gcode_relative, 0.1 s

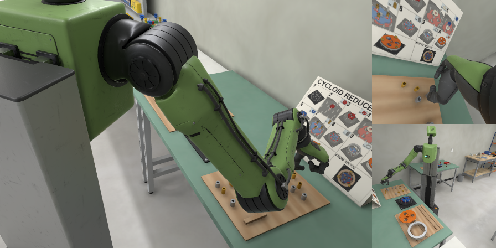R 452 -488 941, -2 -3 -100, 32 -95 2, 12, tips 17 28 107, 18 66 108, 6 43 74, -10 40 66. Base. Camera -318 -388 1570, 76 33 -56, 41 -91 2

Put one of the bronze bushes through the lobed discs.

G91 G1 X-0.1 Y0.3 Z-10.2 A0.0 B0.0 C0.0 S11.5
